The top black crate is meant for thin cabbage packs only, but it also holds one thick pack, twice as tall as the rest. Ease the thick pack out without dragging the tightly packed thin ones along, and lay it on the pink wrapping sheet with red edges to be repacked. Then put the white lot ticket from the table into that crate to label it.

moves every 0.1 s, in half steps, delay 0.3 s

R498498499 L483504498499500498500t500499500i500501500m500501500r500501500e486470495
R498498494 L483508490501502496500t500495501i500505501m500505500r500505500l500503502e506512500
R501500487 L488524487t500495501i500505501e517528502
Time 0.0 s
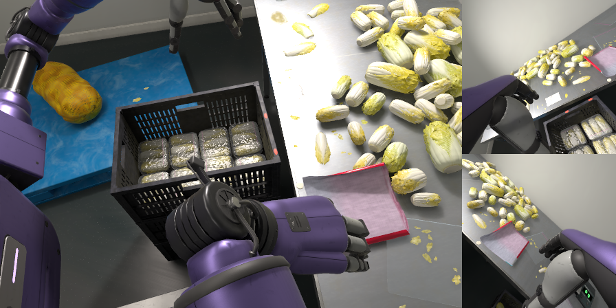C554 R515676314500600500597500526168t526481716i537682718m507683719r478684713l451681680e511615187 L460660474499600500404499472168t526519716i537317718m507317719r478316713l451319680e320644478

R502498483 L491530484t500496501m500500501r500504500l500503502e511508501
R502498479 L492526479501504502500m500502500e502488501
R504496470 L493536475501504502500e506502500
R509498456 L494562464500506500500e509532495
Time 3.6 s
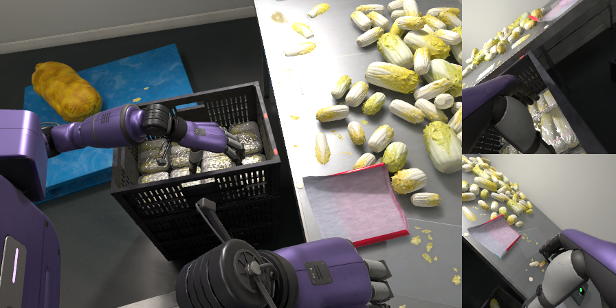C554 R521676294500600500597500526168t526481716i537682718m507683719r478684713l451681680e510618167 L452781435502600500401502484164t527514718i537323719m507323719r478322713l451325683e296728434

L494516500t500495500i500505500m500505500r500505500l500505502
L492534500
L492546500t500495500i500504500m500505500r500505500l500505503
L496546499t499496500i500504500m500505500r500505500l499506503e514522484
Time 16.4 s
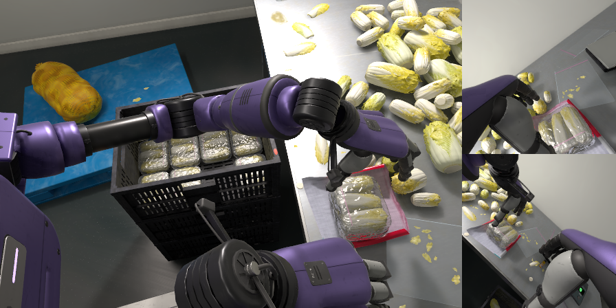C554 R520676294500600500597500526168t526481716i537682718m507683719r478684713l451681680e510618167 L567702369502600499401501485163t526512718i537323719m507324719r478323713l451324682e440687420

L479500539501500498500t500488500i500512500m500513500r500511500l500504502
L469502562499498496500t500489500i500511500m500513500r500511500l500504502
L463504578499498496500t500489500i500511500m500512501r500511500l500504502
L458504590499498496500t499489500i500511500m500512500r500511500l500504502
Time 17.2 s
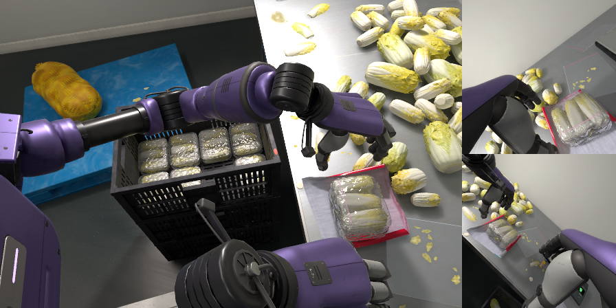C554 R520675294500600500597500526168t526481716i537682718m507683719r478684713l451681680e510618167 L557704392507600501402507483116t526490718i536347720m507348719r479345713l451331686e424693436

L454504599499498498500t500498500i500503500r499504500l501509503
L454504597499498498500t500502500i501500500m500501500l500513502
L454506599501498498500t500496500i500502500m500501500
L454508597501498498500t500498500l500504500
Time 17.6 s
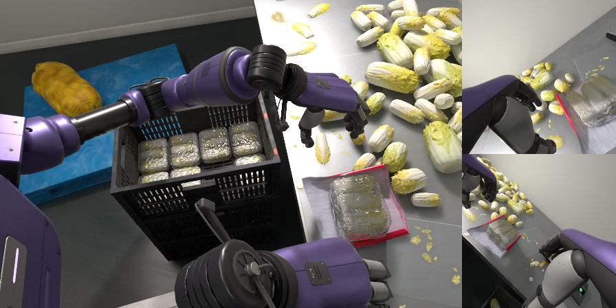C554 R520675294500600500597500526168t526481716i537682718m507683719r478684713l451681680e510618167 L548705414511599501402511483103t526483718i536354720m507355719r478353713l452340689e407695449

L454506597501496498500t500496500i500503500m500501500l500501500
L454506597501496498500t500490499i500506499m500503499
L454506597501496498500t500500499i501500500m500499500e443488528
L454506597501496498500t500503500i500498500
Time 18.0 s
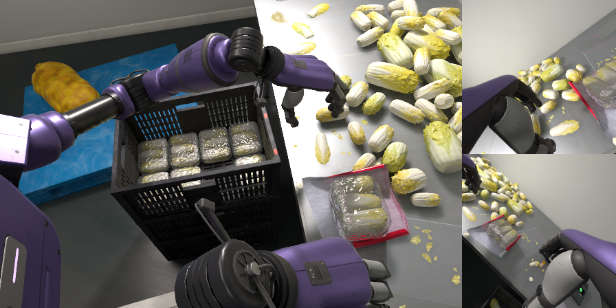C554 R520675294500600500597500526168t526481716i537682718m507683719r478684713l451681680e510618167 L538707435515599502403515482099t526481718i537356720m507356719r478354713l452350691e389695459

L454504597501498496500
L453508596501498496500
L454510597501496498500
L458518596501496498500
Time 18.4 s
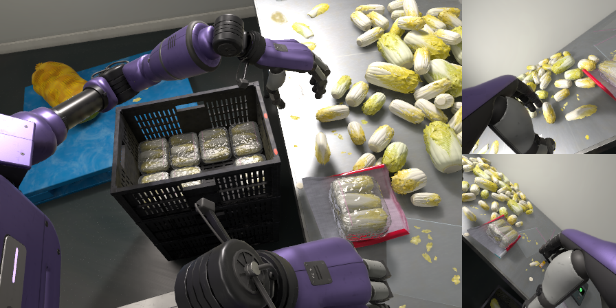C554 R520675294500600500597500526168t526481716i537682718m507683719r478684713l451681680e510618167 L529708457519598503404519481099t526480718i537356719m507355719r478354713l452351691e370691467

L465528592501496498500
L477548577501496498500
L491562560501496498500
L506570538
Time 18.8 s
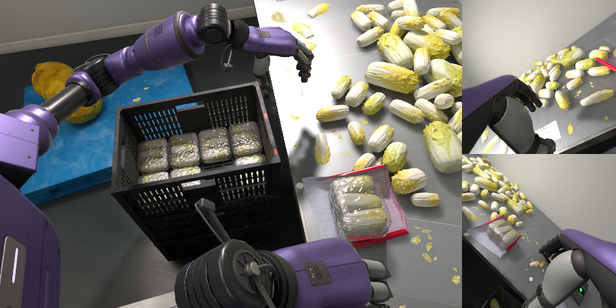C554 R520675294500600500597500526168t526481716i537682718m507683719r478684713l451681680e510618167 L520712478522597503404522481099t526481718i537356719m507355719r478354713l452351691e355688471

L513568519
L514552507
L510534499
L504514499
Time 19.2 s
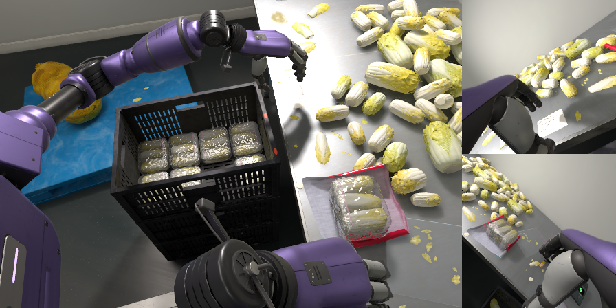C554 R520676294500600500597500526168t526481716i537682718m507683719r478684713l451681680e510618167 L521727488523597502405523480099t526481718i537356719m507355719r478354713l452351691e353692470

hold
hold
hold
hold
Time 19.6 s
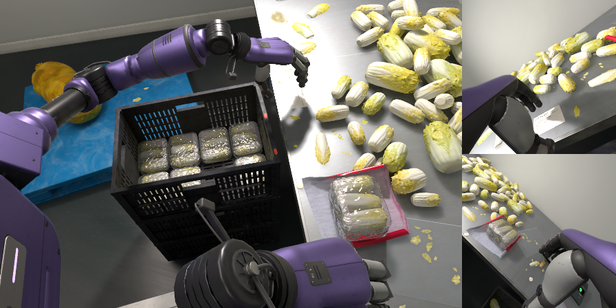C554 R520675294500600500597500526168t526481716i537682718m507683719r478684713l451681680e510618167 L523732489523597504405523479099t526481718i537356719m507355719r478354713l452351691e354694468

hold
L498516501
L499532502
L498540501
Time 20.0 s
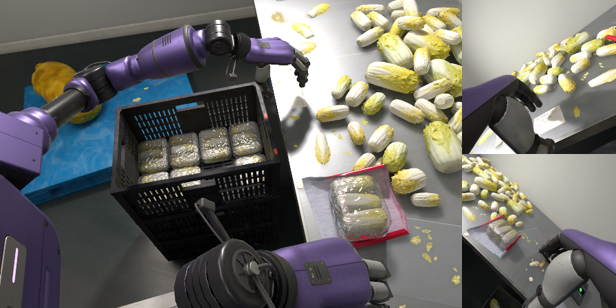C554 R520676294500600500597500526168t526481716i537682718m507683719r478684713l451681680e510618167 L523732489523597504405523479099t526481718i537356719m507355719r478354713l452351691e354694468

L500532500
L498526501
L496526501
L496528501
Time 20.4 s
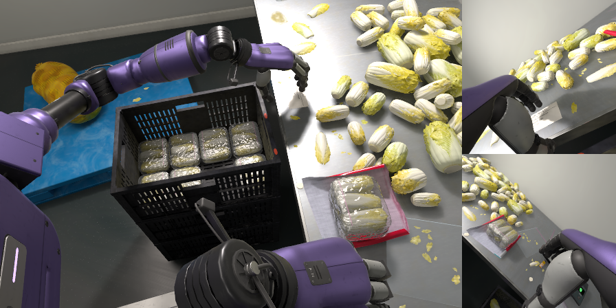C554 R520676295500600500597500526168t526481716i537682718m507683719r478684713l451681680e510618167 L524740489523597504405523479099t526481718i537356719m507355719r478354713l452351691e354697467

L498524501
L498512499
hold
Lm500501500
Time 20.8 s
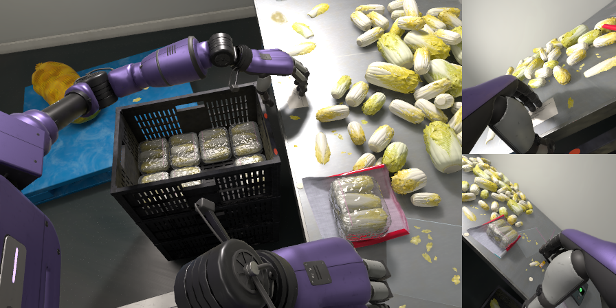C554 R520676295500600500597500526168t526481716i537682718m507683719r478684713l451681680e510618167 L524746489523597504405523479099t526481718i537356719m507355719r478354713l452351691e353699466

hold
L496502501500500500500
hold
hold
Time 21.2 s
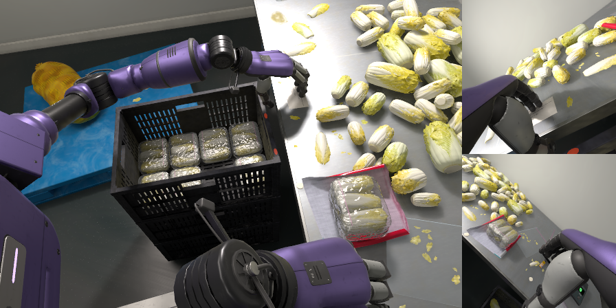C554 R520675294500600500597500526168t526481716i537682718m507683719r478684713l451681680e510618167 L524746489523597504405524479099t526481718i537356719m507355719r478354713l452351691e353700466

L489500499499500504500t500496500i500504500m500504500r500504500l500505500
L482500496498500509500t500488500i500512500m500512500r500512500l500513500
L481500497498498509500t500488500i500512500r500512500l500513500
L481502497t500489500i500512500m500512500r500513500l500512500
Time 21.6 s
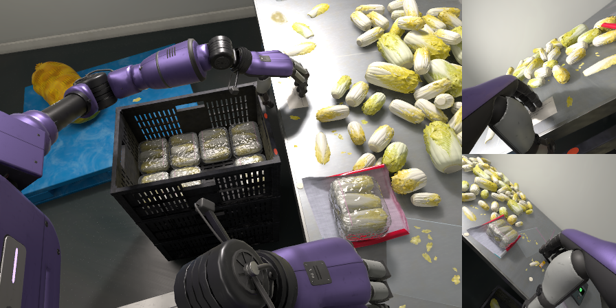C554 R520676294500600500597500526168t526481716i537682718m507683719r478684713l451681680e510618167 L523746489523597505405524480098t526480718i537356719m507355719r478355713l452353691e352699466

L481508499499500496500t500491500i500511500m500512500r500506500l500506500
L481512499501500489500t500492500i500505500m500510500r500506500l500505500
L479516499502500483500t500498500i500504500m500504500r500504500l500503500
L481516499502500483500t500502500i500501500m500499501
